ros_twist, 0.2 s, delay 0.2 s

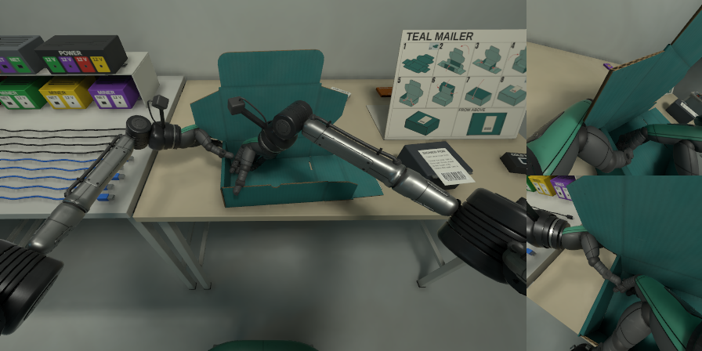R 507 66 834, -42 47 -78, 91 16 -39, 96, tips 17 -14 122, 21 97 126, 4 106 125, -13 107 122, -28 104 102. L 589 79 853, -31 -83 -45, -95 30 10, 55, tips 25 -14 124, 21 -84 125, 4 -83 125, -12 -85 122, -27 -79 109. Base. Head 0 42. Camera 140 -1 1279, 64 0 -77, 0 -100 0

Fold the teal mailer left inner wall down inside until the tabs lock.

right_twist: {linear: {x: 0.000, y: 0.000, z: 0.000}, angular: {x: 0.00, y: 0.00, z: 0.00}}
right_gripper: {position: 0.086}
right_thumb: {thumb_x: 0.000, thumb_y: 0.000, thumb_z: 0.000}
right_index: {index_x: 0.000, index_y: -0.006, index_z: 0.003}
right_middle: {middle_x: 0.000, middle_y: 0.000, middle_z: 0.000}
right_ring: {ring_x: 0.000, ring_y: 0.000, ring_z: 0.000}
right_little: {little_x: 0.000, little_y: 0.000, little_z: 0.000}
left_twist: {linear: {x: -0.006, y: -0.005, z: 0.020}, angular: {x: -0.01, y: 0.50, z: 0.13}}
left_gripper: {position: 0.054}
left_thumb: {thumb_x: 0.021, thumb_y: -0.001, thumb_z: 0.000}
left_index: {index_x: -0.001, index_y: -0.006, index_z: 0.000}
left_middle: {middle_x: 0.002, middle_y: -0.006, middle_z: 0.000}
left_ring: {ring_x: 0.000, ring_y: 0.000, ring_z: 0.000}
left_little: {little_x: 0.000, little_y: 0.000, little_z: 0.000}
cmd_vel: {linear: {x: 0.000, y: 0.000}, angular: {z: 0.00}}
head: {pan: 0.00, tilt: 0.00}
